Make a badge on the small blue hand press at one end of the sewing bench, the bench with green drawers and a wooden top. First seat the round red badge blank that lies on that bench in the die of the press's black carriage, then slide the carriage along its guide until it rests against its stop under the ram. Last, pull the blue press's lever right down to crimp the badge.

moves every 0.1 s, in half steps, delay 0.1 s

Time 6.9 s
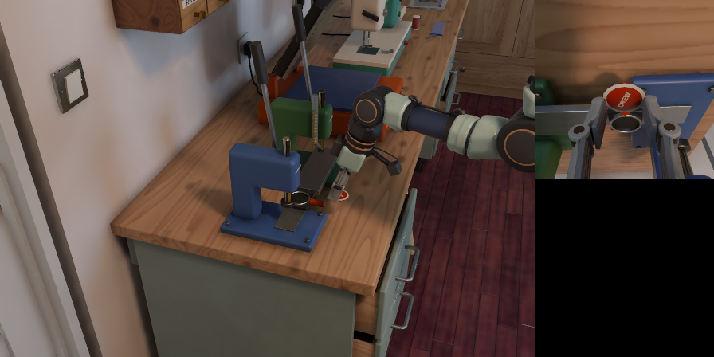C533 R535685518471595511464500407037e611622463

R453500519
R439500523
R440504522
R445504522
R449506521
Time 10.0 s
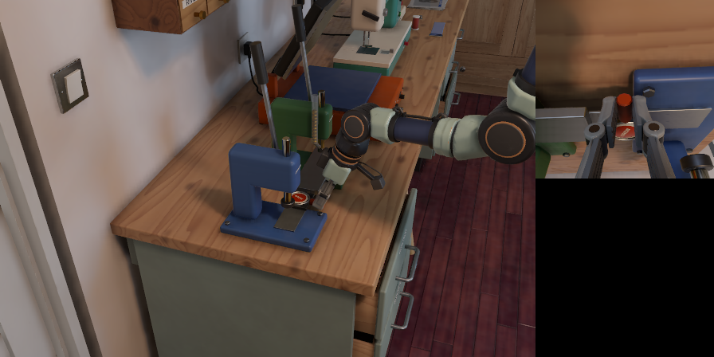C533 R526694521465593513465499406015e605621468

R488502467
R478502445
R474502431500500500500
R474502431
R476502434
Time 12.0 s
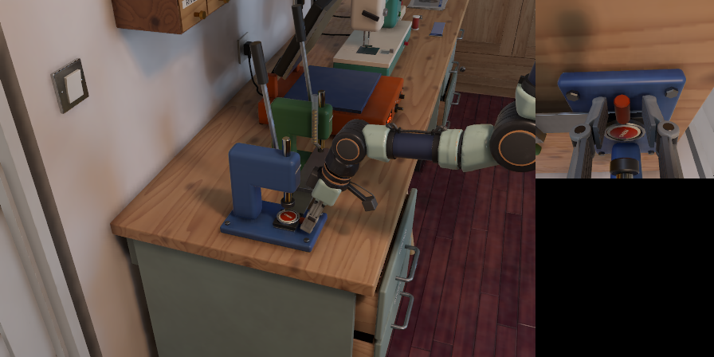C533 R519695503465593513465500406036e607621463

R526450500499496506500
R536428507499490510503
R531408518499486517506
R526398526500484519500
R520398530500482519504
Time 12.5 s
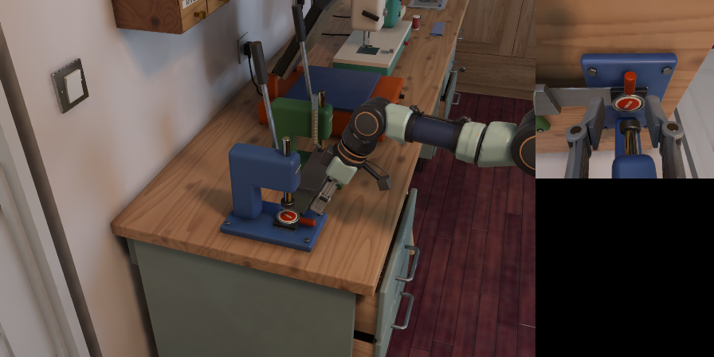C533 R526679505456589510471497404042e616622459

R511398536499482520500
R505398537498482518504
R496398538499482517500
R490396540500484519503
R485398539499484520500
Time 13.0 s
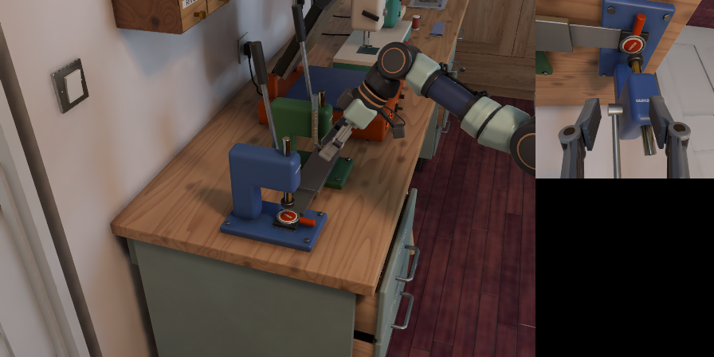C533 R529651514440580501489493401050e615622460

R476400537499482520500
R464402533499482520500
R452404529499482520500
R438414522499484517500
R426424515499484517500
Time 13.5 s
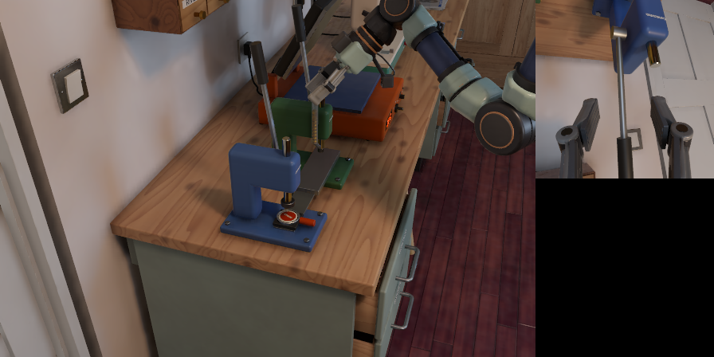C533 R519621524426567489508492401053e601618479

R418442506500488514500
R413458499499494510500
R424478493
R437492491
R457500492
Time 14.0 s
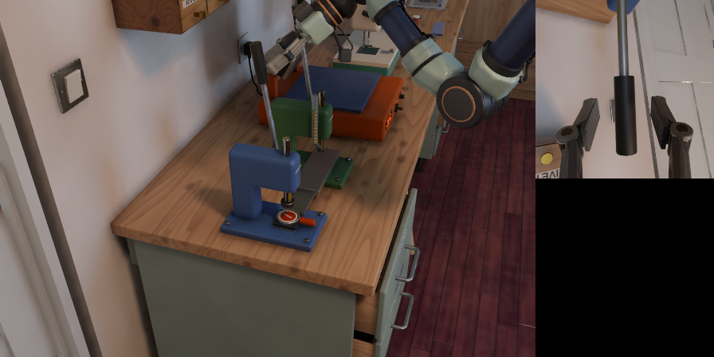C533 R499610525422560483516492402053e590613487

R472504494500500500460
R486504497500500500460
R493502497500500500460
R498502501501500502460
R501500502501500502469
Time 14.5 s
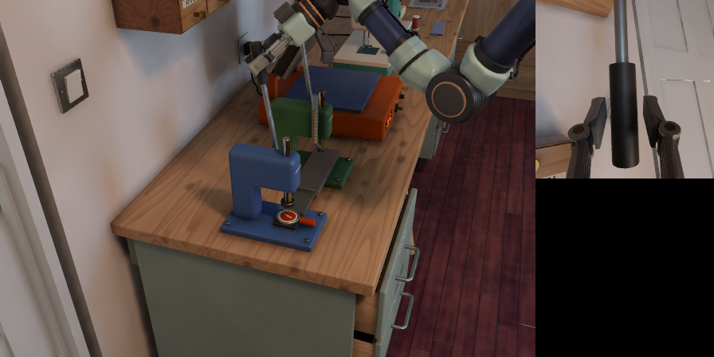C533 R492610523422560483516492402031e586611487

R500500500500500500500
hold
hold
hold
R516498495502500506500
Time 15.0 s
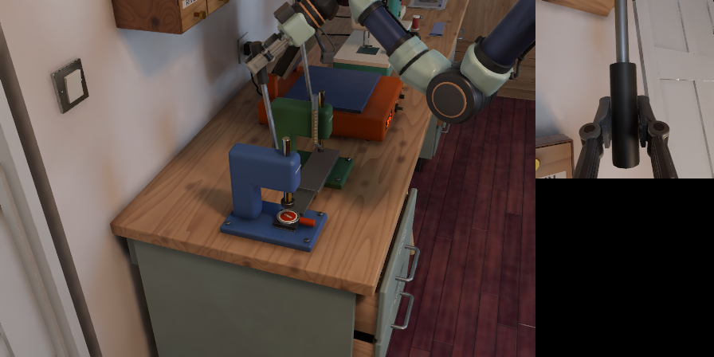C533 R492610524422560483516492402022e586611487

R531496489505500516500
R548496483509500525500
R560498478511500528500
R566502476511500531500
R569506474512500533500
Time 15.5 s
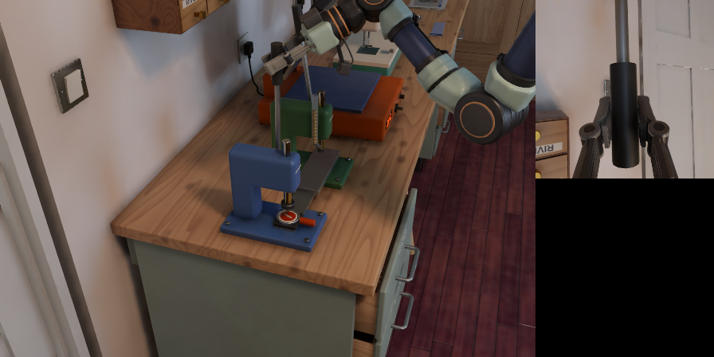C533 R503609519411544486517503401022e597617479

R566512476511502531500
R567518475511502531500
R566522476511502531500
R566528476511500531500
R561532477513500530500
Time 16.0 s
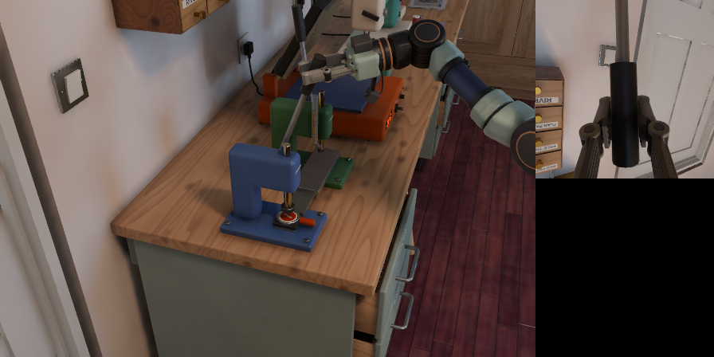C533 R520612513402514490513520403022e616622458

R560538478511500528500
R558542479510500529500
R556546480510500529500
R552550480510500529500
R548552483511500528500
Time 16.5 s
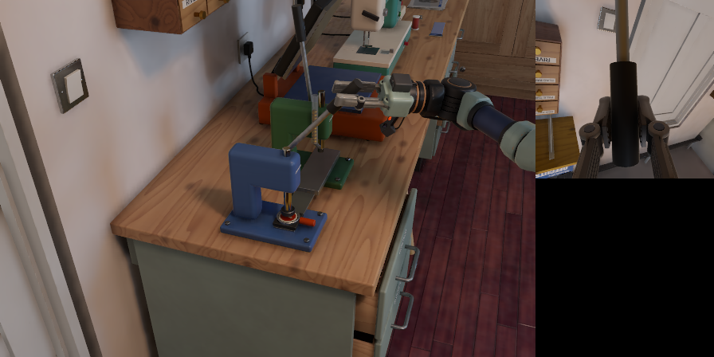C533 R536622507402483489504534406022e623620444

R542554484510502527500
R537554488510500527500
R529548490507500522500
R520538494505500516500
R514530496505500511500
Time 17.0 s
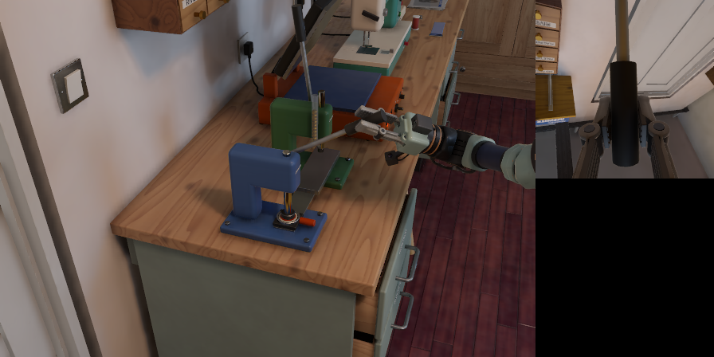C533 R547635503410458487493543410022e620621448

R509522499503500508500
R507518500
hold
hold
R497502502498504489500
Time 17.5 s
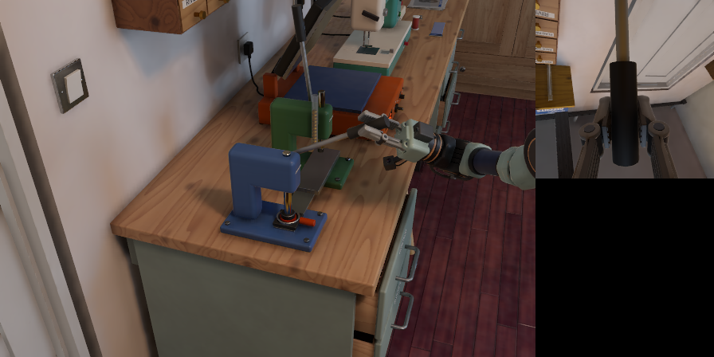C533 R547635503412455485492544411022e619621450

R486484507494502480500
R470464513491502472500
R460454516488500467500
R453452519487500466500
R450454519487500466500
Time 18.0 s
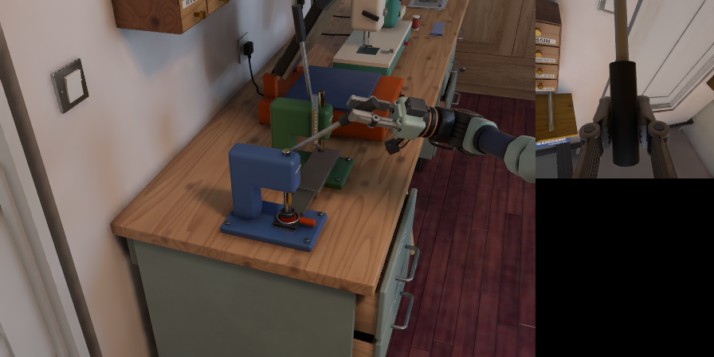C533 R540626505404475489501537407022e622620443

R447460521488500467500
R445464522488500467500
R440468522488500467500
R440472522488500467500
R437476525488498467500
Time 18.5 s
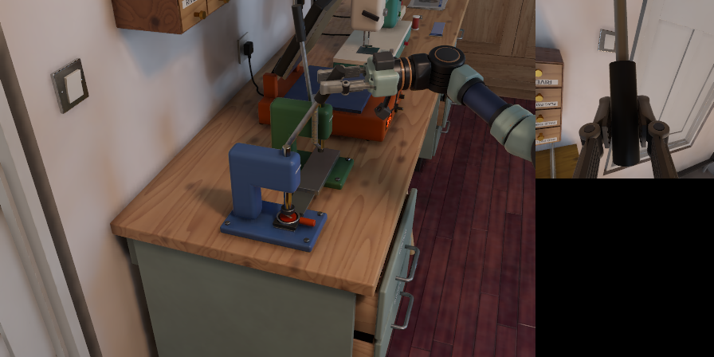C533 R526614511401507491511523403022e622621449

R435480526488500467500
R435486526488500467500
R434490524488498467500
R433496525487498466500
R434502524488498467500
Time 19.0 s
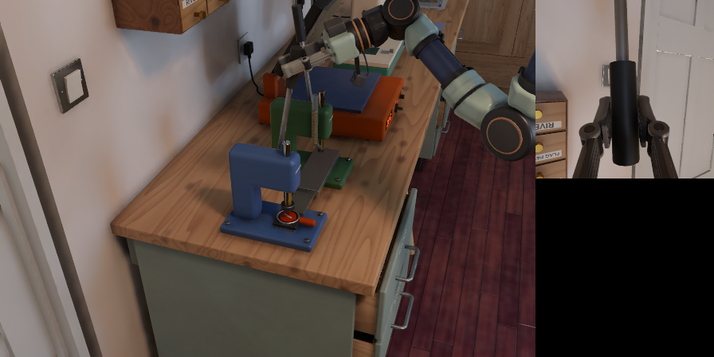C533 R505608519409541488516505401022e603619474

R442506521490498471500
R448508520491498472500
R461510514493498478500
R477508508496498486500
R491506504
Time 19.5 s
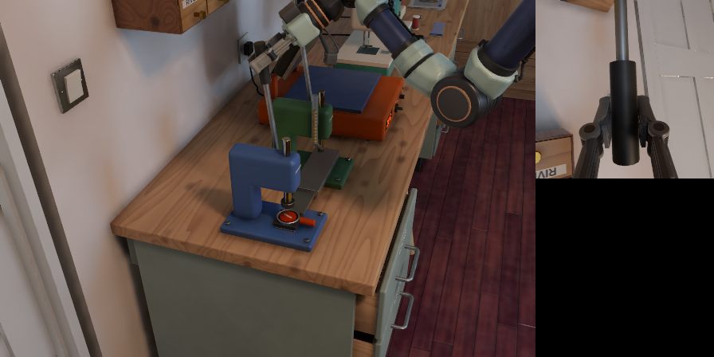C533 R493609523420558483516493401022e588613486

hold
hold
R502504499500498500513
hold
hold
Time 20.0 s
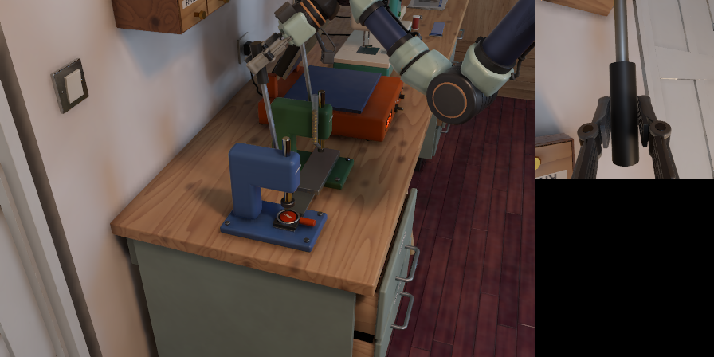C533 R492610524421559483516492402029e586612487

hold
R503500501500500500518
R521500503
R543500508500500500540
R568498513500500500534
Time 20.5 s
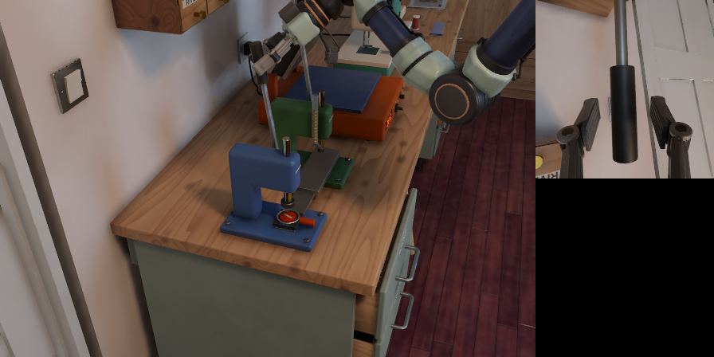C533 R495610524421559483516492402058e587612487

R582496516500500500531
R584498514
R577498512
R556498509
R532498505
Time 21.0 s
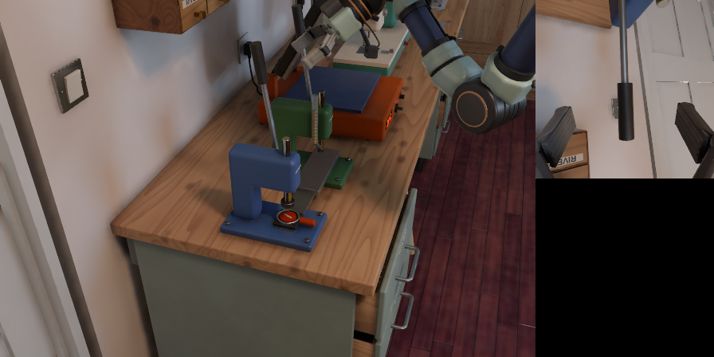C533 R516609528421559483516493401095e598616485

R516500502
R506500501
hold
hold
hold
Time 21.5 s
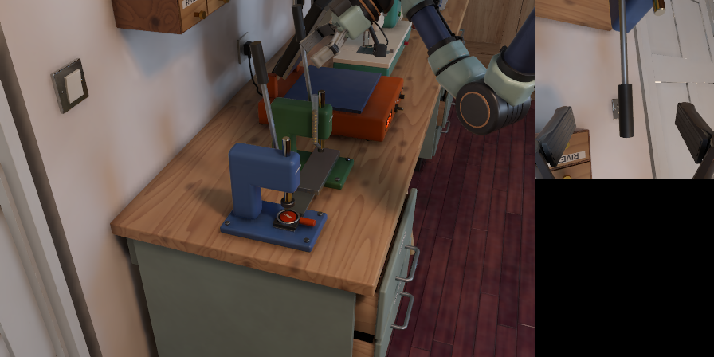C533 R519608528421559483516492402095e599616485

hold
hold
hold
hold
hold
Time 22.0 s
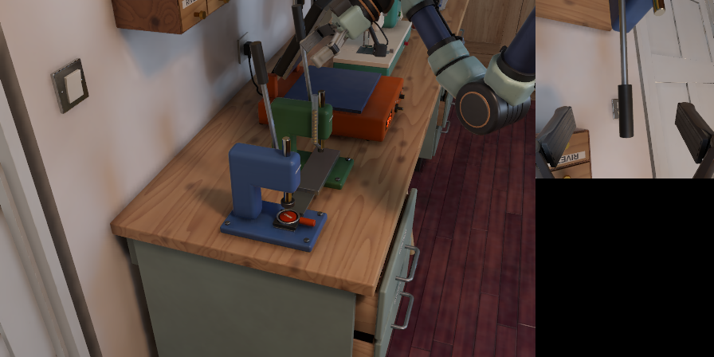C533 R519608528421559483516492402095e599616485

hold
hold
hold
hold
hold
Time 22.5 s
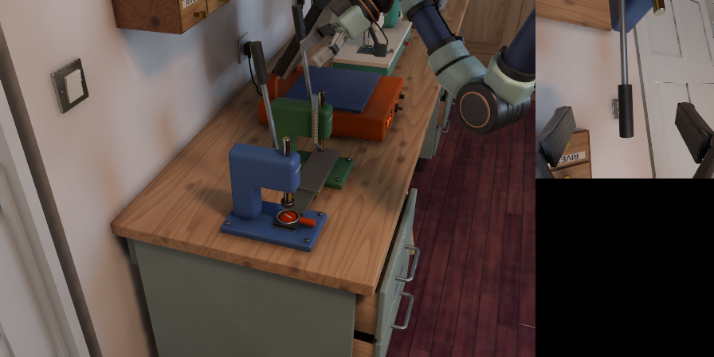C533 R519608528421559483516492402095e599616485

done
